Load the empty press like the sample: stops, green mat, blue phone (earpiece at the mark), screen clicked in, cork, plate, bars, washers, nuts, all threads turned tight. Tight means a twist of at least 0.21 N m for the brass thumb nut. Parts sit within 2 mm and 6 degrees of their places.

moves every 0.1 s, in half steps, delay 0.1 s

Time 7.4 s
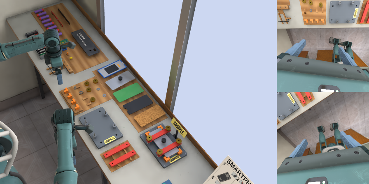C550 R453810431500600500533500406110e459767357 L427810531499600500533500405110e357774512

hold
B501501501
B504504502
B508509504
B512514507
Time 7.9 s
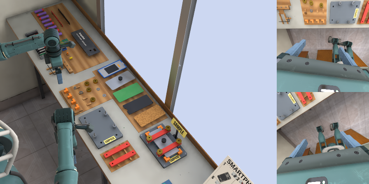C550 R453810432500600501533501406110e460767358 L427810533499600500533501406110e357774513

B516518510
B520522512
B523525513
B525528514
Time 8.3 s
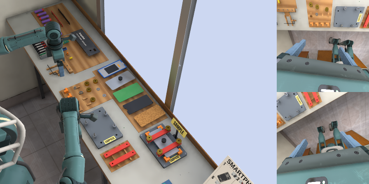C550 R456810445500600501536501407110e465767370 L427810545499600500536501407110e358774522

B527531516
B530534518
B531535518
B532537519
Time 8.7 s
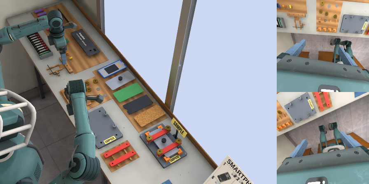C550 R461810467500600500541501409110e472767392 L426810565499600500541500409110e358774537

B533537520
B533537520
B532537519
B532536518
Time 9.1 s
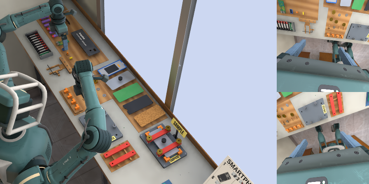C550 R464810493500600500547500411110e481767418 L424810589499600500546500411110e358774557

B530534518
B529533517
B526530515
B524527514
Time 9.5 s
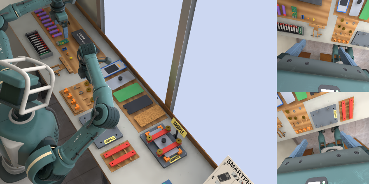C550 R466810517500600500551500414110e487767443 L420810610499600500551500414110e356774575

B521523512
B518519510
B514516508
B510512506
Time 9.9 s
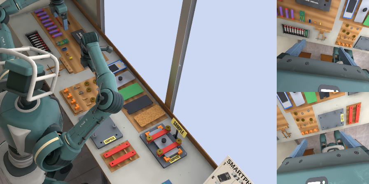C550 R467810532500600500554500416110e490767461 L418810624499600500554500416110e355774587

B506507504
hold
hold
hold
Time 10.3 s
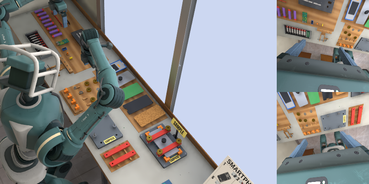C550 R467810536500600500555500417110e491767467 L417810627499600500555500416110e354774591

hold
hold
hold
hold
R508506488500500500460
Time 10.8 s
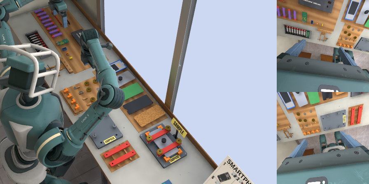C550 R467810536500600500555500417110e491767466 L417810627499600500555500416110e354774591

R517512473500500500460
R534522451500500500460
R548532431500500500460
R556538417500500500460e545520412
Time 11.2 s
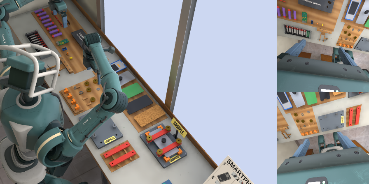C550 R470813530500600500555500417089e495769460 L417810627499600500555500416110e354774591

R561540411500500500460e539524404
R560542408e536534401
R560544408498502499500e530540400
R563542407e522544400
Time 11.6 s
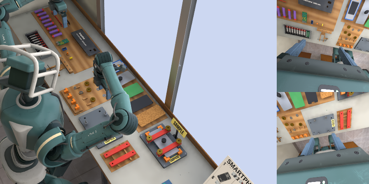C550 R483822510500600501555501417053e505775439 L417810627499600500555500416110e354774591

R563542407e514548402
R561542406e505554401
R561542406e495556401
R561542406e487558406
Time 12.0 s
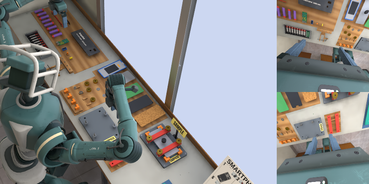C550 R496832490500600501555501416040e508786416 L417810627499600500555500416110e354774591

R560542408e480558413
R557540413
R550536423498502499500
R537526443
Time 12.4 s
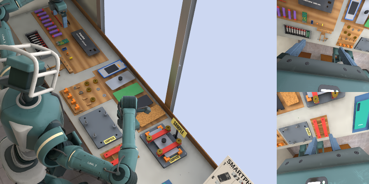C550 R509841470500600501555501416040e504799396 L417810627499600500555500416110e354774591

R522514467
R512506486
hold
R500500500
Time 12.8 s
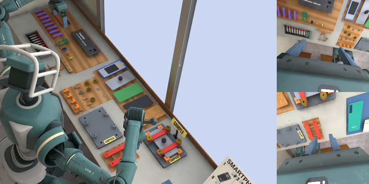C550 R515845461500600500554500416040e501805389 L417810627499600500555500416110e354774591

hold
hold
L497502501
L492506502498496499500
L483514503497490498500
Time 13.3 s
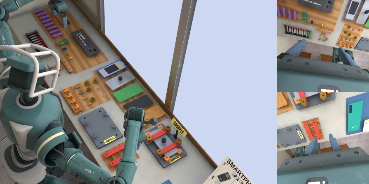C550 R515845461500600500554500416040e501805389 L416810627499600500555500416110e354774591

L476522504495486497500
L471528505492484497500
L467538503492482497500
L467548500491478496500e463540505
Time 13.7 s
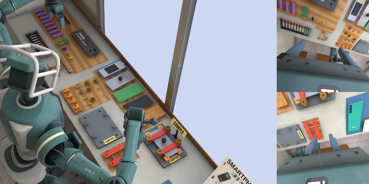C550 R515845461500600500554500416040e501805389 L411816628502600495564495423110e349779592

L470556495486478496500
L477564487483478496500
L487574480482478495500
L500578471479480496500
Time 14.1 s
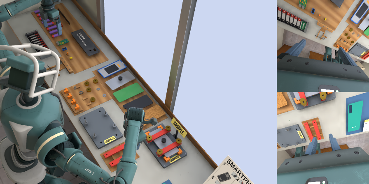C550 R515845461500600500554500416040e501805389 L405829626507599485576485437110e340790594

L516580460478484497500e490582520
L531578449479488499500e504590524
L548574438479492499500e514592526
L563566426481498500500e530590524
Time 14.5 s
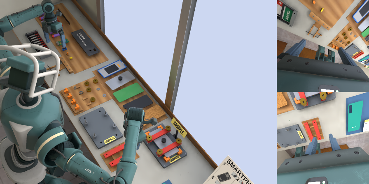C550 R515845461500600500554500416040e501805389 L410847616512595471582474449110e338808598

L573554414484504499500e546582528
L579542404487506501500e557572526
L582528396492510502500e576562526
L580516392496516502500e589548525
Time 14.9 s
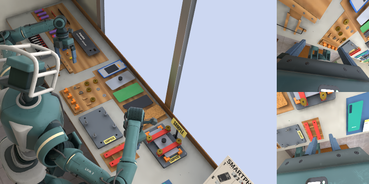C550 R515845461500600500554500416040e501805389 L426858596510591460581469450110e347827604

L572506389502518501500e594530521
L560498389507518500500e597516516
L548494393512518500500e598504511
L538494398516518501500e601490506
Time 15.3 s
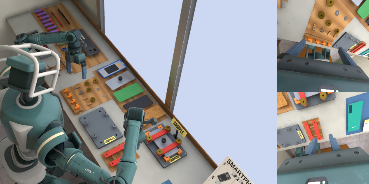C550 R515845461500600500554500416040e501805389 L441859572503593462573472438110e368834609

L527492408519518500500e597478501
L516492417520518499500e588470497
L507496428520516499500e579466492
L501498441520514499500e569464490
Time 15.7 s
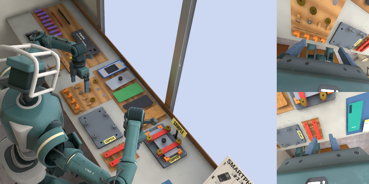C550 R515845461500600500554500416040e501805389 L446857552499597477564483425110e390830609

L497500453521512497500e561464487
L494502462518510498500e548464488
L493502471516508498500e538466489
L494502480514506497500e531474489
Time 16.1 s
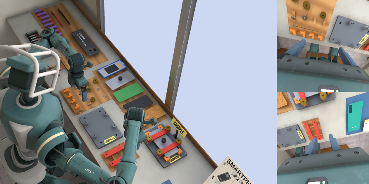C550 R515846461500600500554500416040e501805389 L445858542499600493557495418110e404822607

L494500487511504498500e523478491
L495500492506502499500
L498500496503502499500
hold
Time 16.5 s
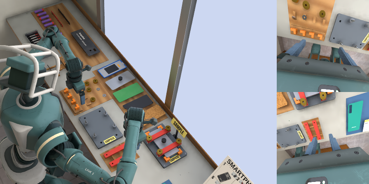C550 R515845461500600500554500416040e501805389 L444858539500600500555500416110e410817605

hold
L501510503500500500460
L496522507500500500460
L492542512500502500460
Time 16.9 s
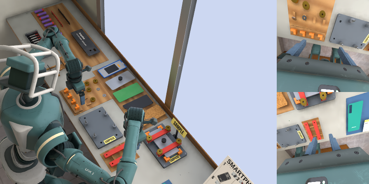C550 R515845461500600500554500416040e501805389 L444859540500600500554500416103e410818604

L491560513500502500460
L492570512502502501460
L495566508502502501460
L498548503500502500462
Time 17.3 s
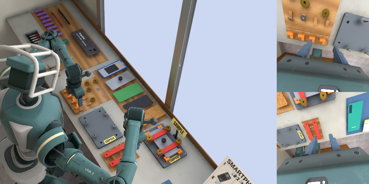C550 R515845461500600500554500416040e501805389 L442873542499600501553501415067e405825606

L499530502
L500514500
hold
hold
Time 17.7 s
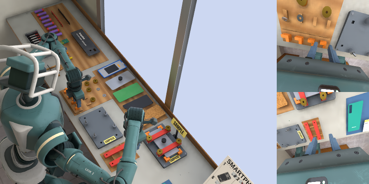C550 R515845461500600500554500416040e501805389 L442878543500600501552501415033e404829606

hold
L500500500
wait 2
L500514500500498500500
L500526500500496500500
L500530500
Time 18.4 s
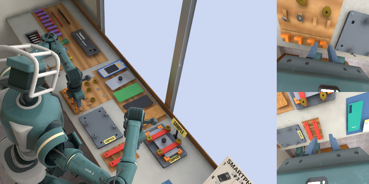C550 R515845461500600500554500416040e501805389 L442880542500600501553501415033e404830606

L500528500
L500518500
L500508500
hold
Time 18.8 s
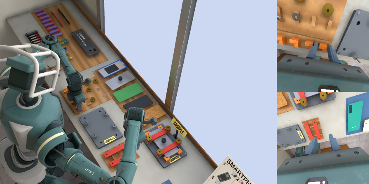C550 R515845461500600500554500416040e501805389 L442885542500600501554501416033e403833606

hold
L502500501500500500487
hold
L500500500
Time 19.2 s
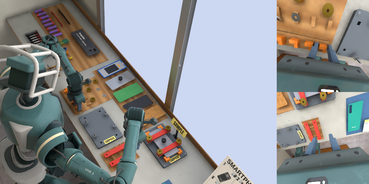C550 R515845461500600500554500416040e501805389 L442886543499600501554501416027e403833606

hold
hold
L500500500500500500496
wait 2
L500486500
L501466498500504500500
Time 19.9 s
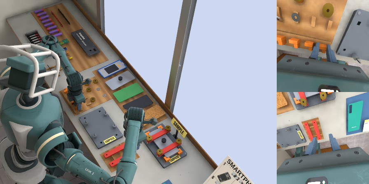C550 R515845461500600500554500416040e501805389 L442885542499600501554501416023e403833606

L506442487500522500500
L519428472500544500500e551452483
Re500494500 L538444441501560503500e590462465
L556472415501570503500
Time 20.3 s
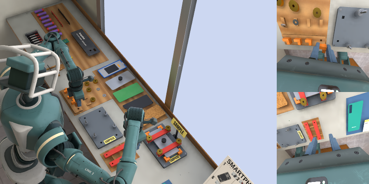C550 R515845461500600500554500416040e501805389 L446872538500600501533501406023e409826605

L564490401500572500500
L568498399498572499500
L568500399498574499500
L566502400498574499500
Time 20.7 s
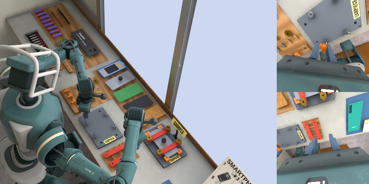C550 R515845461500600500554500416040e500804389 L460870516499600501478501402023e433824588

L567502401500574500500
L565508404500572500500
L553532422498566499500
L538556446498556499500
